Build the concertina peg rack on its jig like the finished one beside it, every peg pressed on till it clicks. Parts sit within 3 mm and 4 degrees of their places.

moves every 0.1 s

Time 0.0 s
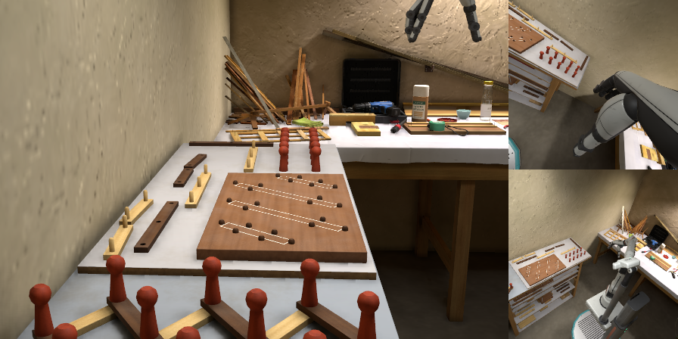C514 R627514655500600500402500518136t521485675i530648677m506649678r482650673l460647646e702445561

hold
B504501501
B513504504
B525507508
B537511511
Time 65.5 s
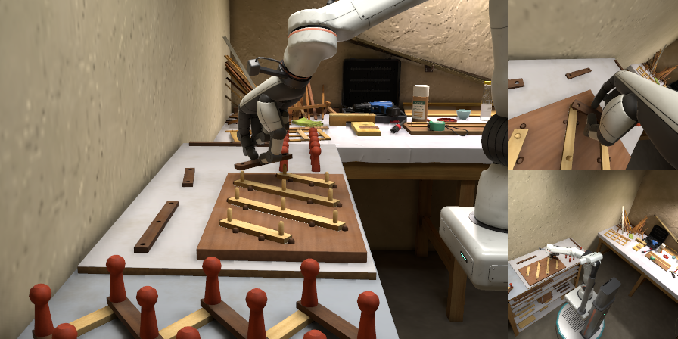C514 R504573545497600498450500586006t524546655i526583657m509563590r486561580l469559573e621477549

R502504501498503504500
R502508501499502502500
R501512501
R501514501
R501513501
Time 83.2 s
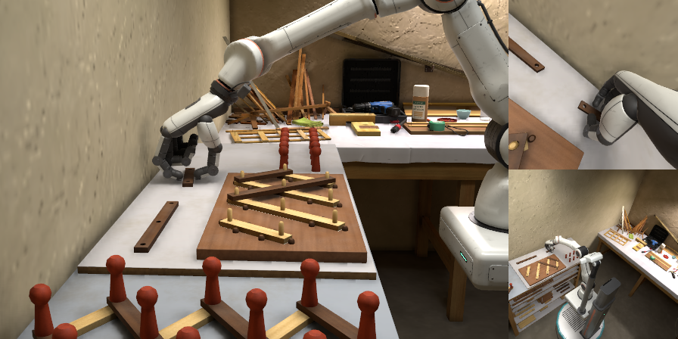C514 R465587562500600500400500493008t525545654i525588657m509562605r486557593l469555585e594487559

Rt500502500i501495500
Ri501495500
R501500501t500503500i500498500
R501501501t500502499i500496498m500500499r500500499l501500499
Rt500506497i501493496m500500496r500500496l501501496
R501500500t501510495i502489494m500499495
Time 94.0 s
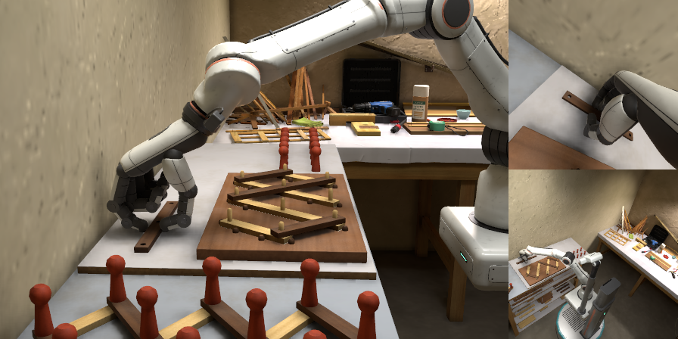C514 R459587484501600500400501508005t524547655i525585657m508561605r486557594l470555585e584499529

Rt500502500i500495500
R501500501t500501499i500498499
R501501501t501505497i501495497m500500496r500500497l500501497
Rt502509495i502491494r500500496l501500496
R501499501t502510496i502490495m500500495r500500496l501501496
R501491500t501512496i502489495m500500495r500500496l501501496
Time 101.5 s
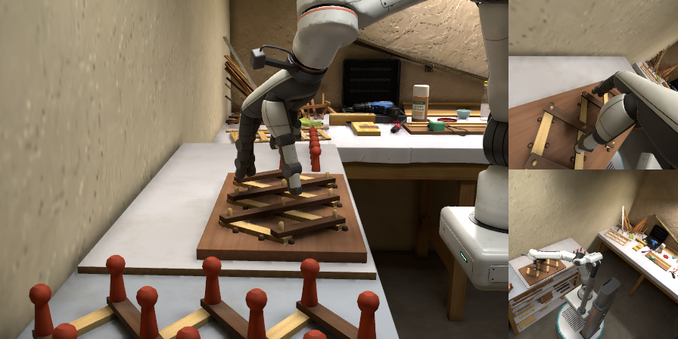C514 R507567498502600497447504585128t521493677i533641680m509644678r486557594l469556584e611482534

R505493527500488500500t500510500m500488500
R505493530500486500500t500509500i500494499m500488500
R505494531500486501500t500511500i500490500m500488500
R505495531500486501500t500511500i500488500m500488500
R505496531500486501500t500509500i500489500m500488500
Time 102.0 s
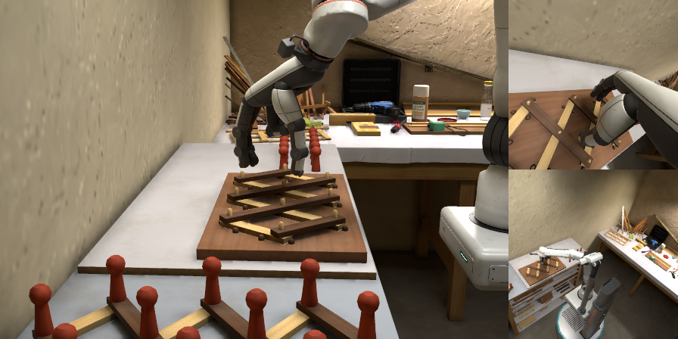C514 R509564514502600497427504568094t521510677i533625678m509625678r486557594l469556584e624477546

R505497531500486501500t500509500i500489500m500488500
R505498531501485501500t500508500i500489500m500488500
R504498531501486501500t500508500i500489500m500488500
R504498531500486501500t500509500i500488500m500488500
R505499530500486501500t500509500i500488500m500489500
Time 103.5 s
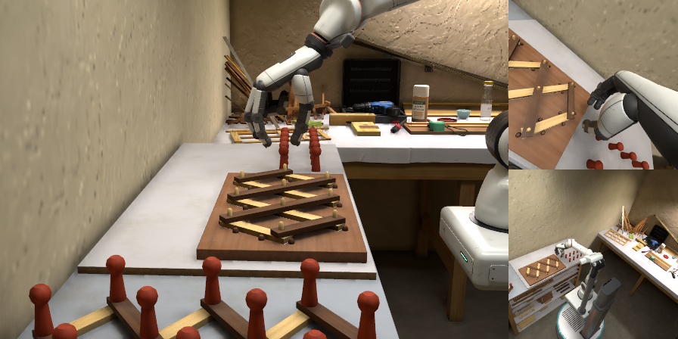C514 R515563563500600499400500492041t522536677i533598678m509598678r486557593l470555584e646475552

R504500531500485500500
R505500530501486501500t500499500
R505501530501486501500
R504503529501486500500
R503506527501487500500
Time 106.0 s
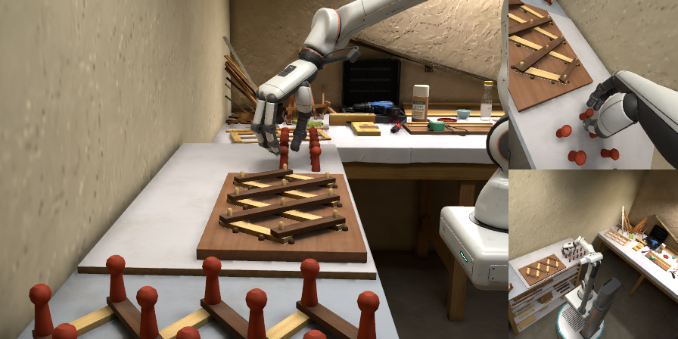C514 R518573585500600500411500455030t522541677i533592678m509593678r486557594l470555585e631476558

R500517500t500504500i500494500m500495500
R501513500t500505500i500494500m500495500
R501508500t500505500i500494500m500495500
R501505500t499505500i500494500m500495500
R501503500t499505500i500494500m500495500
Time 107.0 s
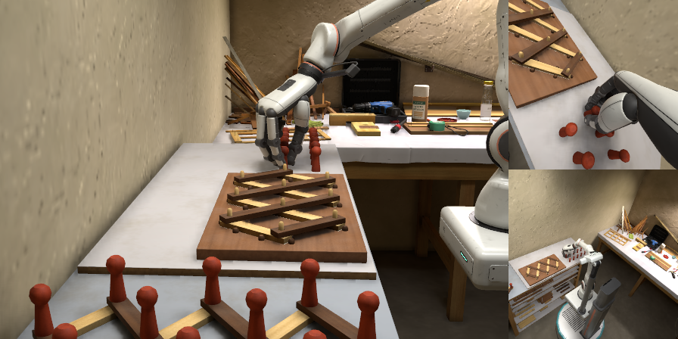C514 R518580585500600500411500455008t521550677i534579679m509579679r486557594l470555584e629476559

Rt502523493r500500496
Rt502520493r500500496l501501496
R501499500t503520494i497489496r500500496l501501496
R501494500r500500496
R501489500t504518494m500492497r500501496l500501497
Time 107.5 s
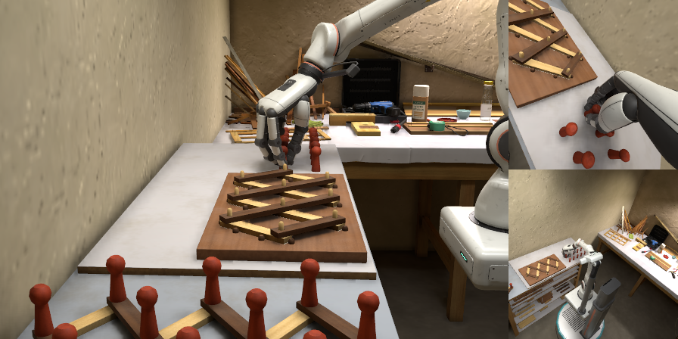C514 R518580586500600500411500455004t520554676i535578678m508579677r486557587l470557578e629476559

R501484500i496488496r500501496l500501497
R500481498
R500477490m500492496r499501496l500501497
R499475478
R499477465500500501500
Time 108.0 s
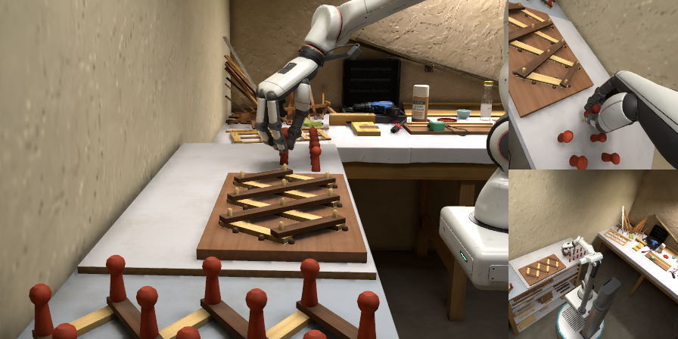C514 R518569581500600500410500455004t520554676i535578679m509579678r486559581l469559574e634475556

R498481456t505521493i496486495m500491496r500502498l500501498
R498489451t505523492i496484494m500490495
R498496450t505526490i496483493m499488494
R498499448499500501500r499501499
R498499449t506526490
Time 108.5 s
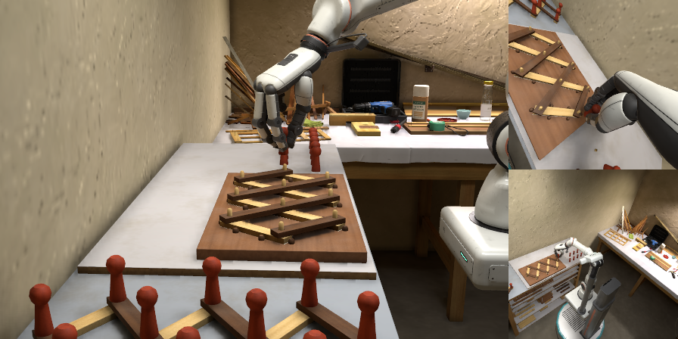C514 R517564555499600501410500456003t520554676i535577679m508579677r486560580l469560572e643475553

R498500449
R498500448499499502500
R498500448
R497499449
R497500449498500501500
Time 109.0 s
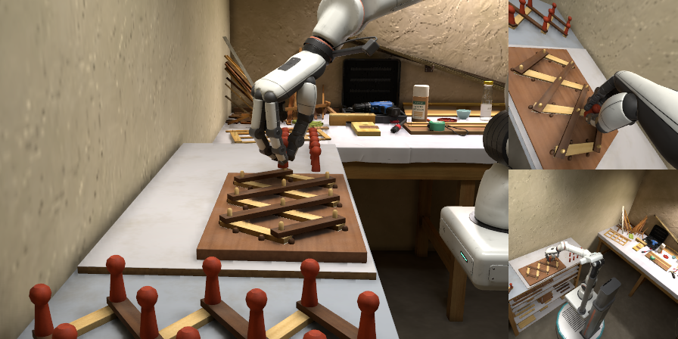C514 R515564526498600501411498455002t520554676i535577679m508578677r485561579l469560572e644475554

R498500449
R498500448499500502500
R497499449
R498500449
R497499449498500501500t508525490i494483493r500501500
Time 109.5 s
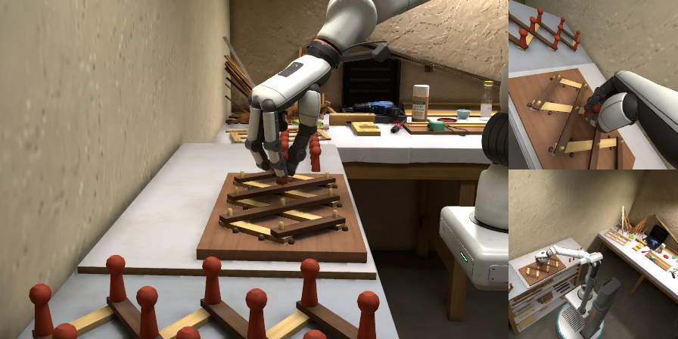C514 R514564498496600501411497455002t520554676i535577679m508578677r485561579l469560572e637475553

R498500449
R498500449
R498502450499500501500
R497504452499500502500
R498504462
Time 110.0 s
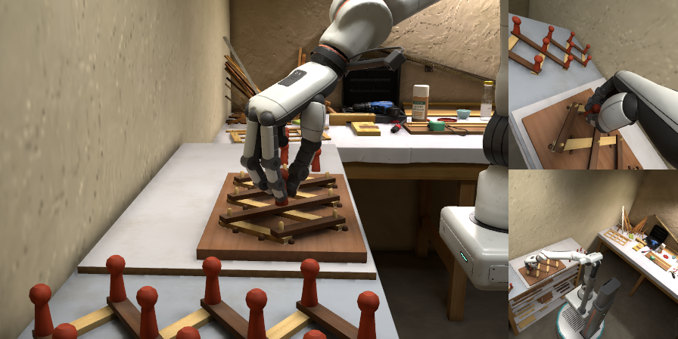C514 R512565471495600501410496456003t520554676i534578679m508578677r486561579l469560572e626476545

R499503474
R500501488
hold
Rt507519494i496485494m501492496
Rt507517494m501493496
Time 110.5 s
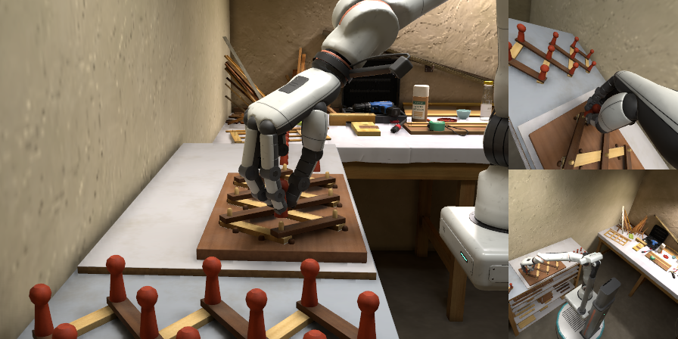C514 R512566463494600500411495456003t520554676i534578679m508578677r486561579l469560572e623477542

R500500501
Ri496485494
hold
hold
hold
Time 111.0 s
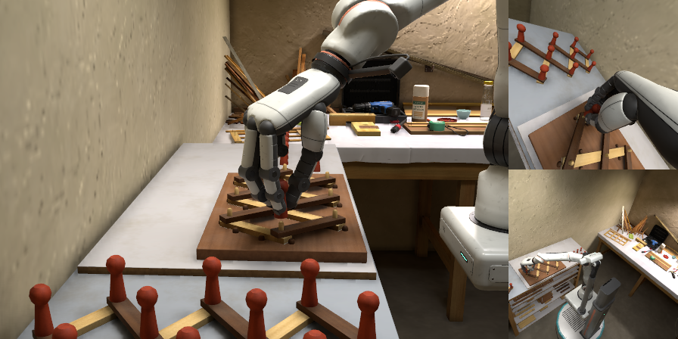C514 R512566463494600500411495456004t521553676i534578679m509578677r486561579l469560572e623477542

hold
hold
hold
R501499502
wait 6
R502501502498499501500
R502505502497499502500
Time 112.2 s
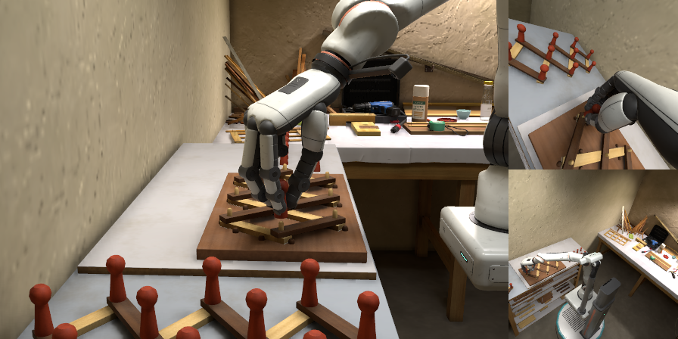C514 R512567463494600499411494455004t521553676i534578679m509578677r486561579l469560572e624477543

R502508502497500502500
R501508501
R501505501
Rm500494497
Rt506520493i496483493m500493496
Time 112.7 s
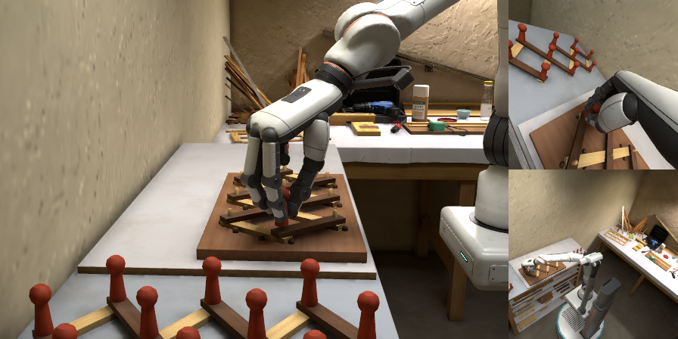C514 R512570464492600496411491455004t521553676i534578679m509578677r486561579l469560572e624477543

Rt506523492i496482492m500491496
R500501501t506525491i495480491m500490495
R500506501
R500510501t507525491
R500513501
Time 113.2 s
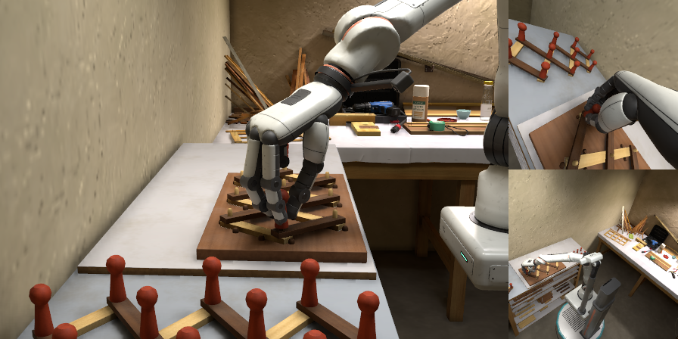C514 R512571463491600496411491455003t521554676i535577678m509578677r486561579l469560572e624477543

R500514501501500499500
R500513501
R501510502t503526490i496486495m499489495
hold
hold
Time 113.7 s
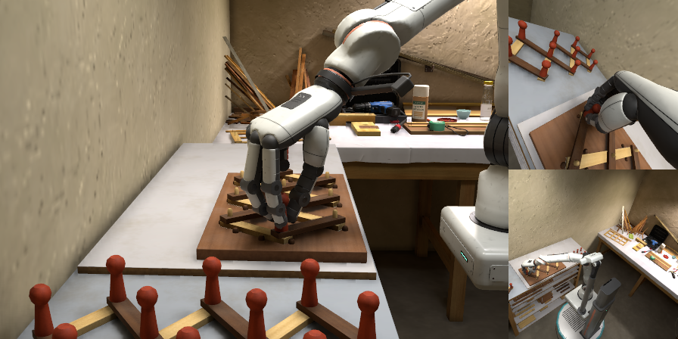C514 R512572463491600497411491455003t520554676i535578679m509578677r486561579l469560572e623477543

R500506501t503520493i497489496m500492496
R500501501t501507498i499496499m500497499
R500500501t500499500i500501500m500501500
R500499501t500498500m500501500
R500497502t500498500i499502500m500502500
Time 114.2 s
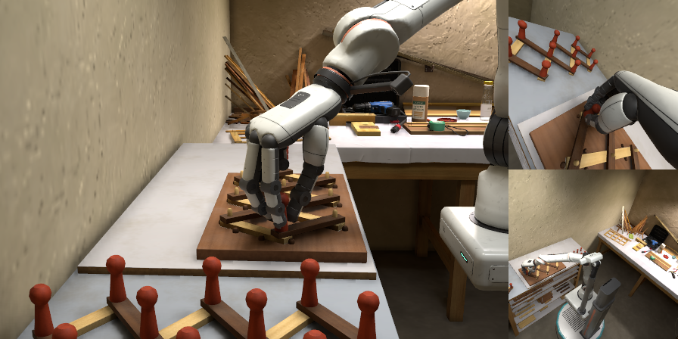C514 R512572464492600497411492455007t521551676i535580679m508579677r486561579l469560572e623477543

R500494502t500498500i499502500m500503500
R500488501t500495500i500508500m500507500r500499502l500499502
R501483501t501488500i499515500m500514500r500500505
R501479501t501484500i499518499m500517500r500498505l501497507
R501478502i499512499r500497509l502496506
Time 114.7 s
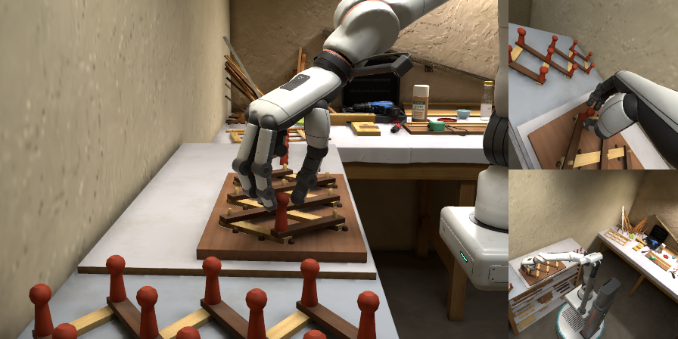C514 R512564464492600497411492455037t521538676i534596678m509596677r486560584l469557576e625477544

R503479512500501500500t500494500m500506500l501498507
R506483524500502500500m500501501r500501505l501499505
R509489538500503499500r500500503l500501504
R510496547500503498500r500500503l501500503
R510499552501503499500r500499502
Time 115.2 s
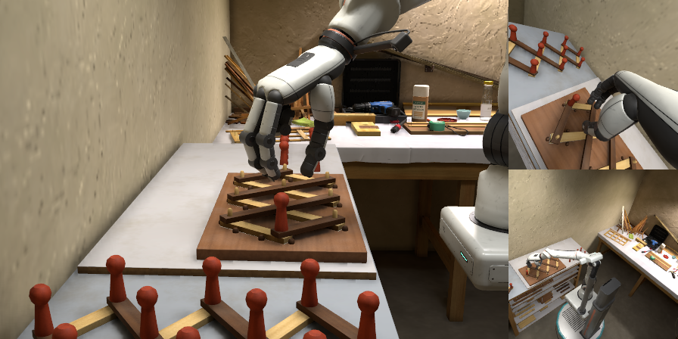C514 R515558481493600497409492459044t521534676i534599678m509599678r486558592l470556584e634475551

R511500552501503499500r500499502
R511500551501503498500
R511499552501503498500
R511499552501503498500
R511500552501503498500
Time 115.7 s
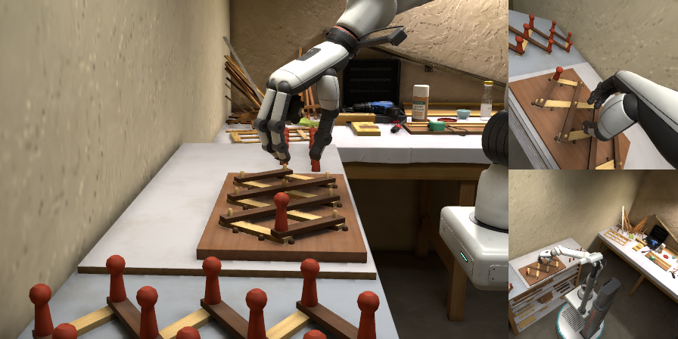C514 R521558509495600497407494464043t521534676i534599678m509599678r486557594l470555584e649476557

R511500552502504499500
R511500552502504499500
R511500552502503498500
R510501553502503498500
R510504552501503498500
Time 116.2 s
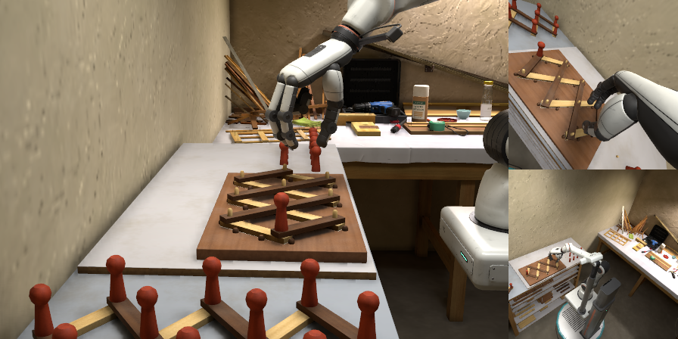C514 R527558536496600498405496470043t521534676i534599678m509599678r486557594l470555584e660478555

R511505552501503498500
R511507552502503498500
R510508552502504498500
R510509551502504498500
R510511551502503498500
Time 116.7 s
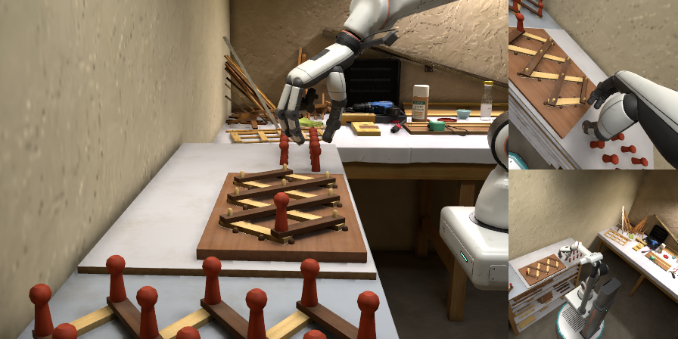C514 R533562564498600499403498476043t521534676i534599678m509599678r486557594l470555584e661478547

R510511551502503498500
R510510548501503498500
R508508538
R505506527502502499500
R503503514
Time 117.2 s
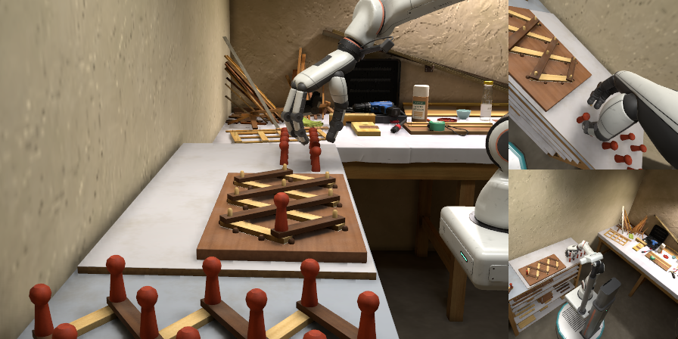C514 R537567584499600500402499480043t521534676i534599678m509599678r486557594l470555584e654477545

R501501505
R500500501
hold
hold
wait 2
R500500499
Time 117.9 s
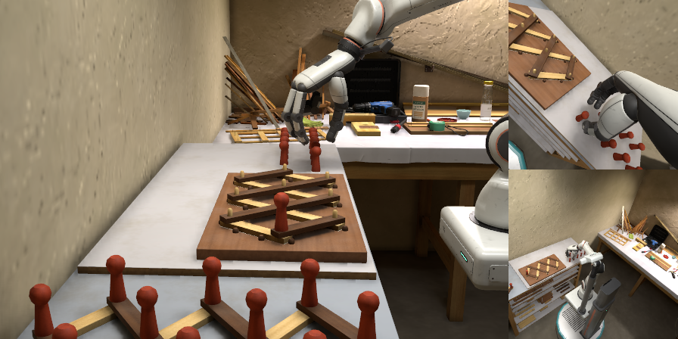C514 R537567585500600501402500480043t521534676i534599678m509599678r486557594l470555584e654477545

hold
hold
hold
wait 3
R500505500499500500500t500504501i500495500m500494500
R501512500
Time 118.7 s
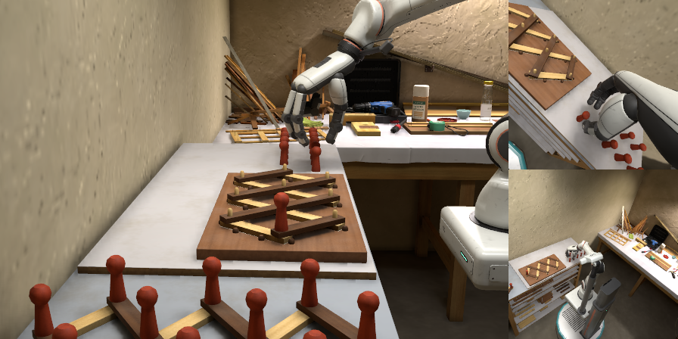C514 R537568584500600500402500480039t521536677i534597678m509596678r486557594l470555584e654477545

R501517501t500504500i500495500m500494500
R501519501t500506500i500495500m500494500
R500519500t500506500i500495500m500494500
R500517500500500500500i500495500m500494500
R500513500t500505500i500495500m500494500
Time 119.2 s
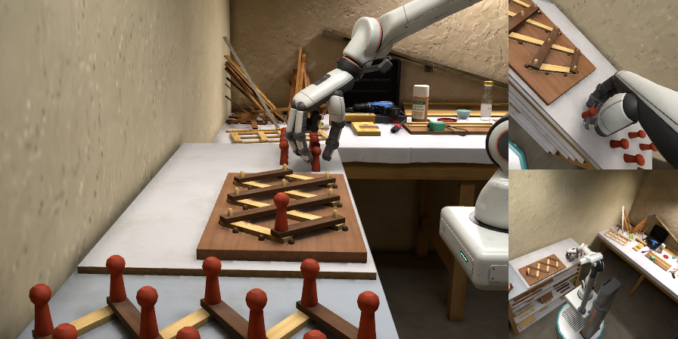C514 R537578584500600500402500480023t522543677i534589678m508587678r486557594l470555584e650476547

R501509500t500505500i500495500m500494500
R501506500t500506500i500495500m500494500
R500503500t500506500i500495500m500494500
R500502500t500506500i500495500m500494500
Rt500506500i500494500m500494500
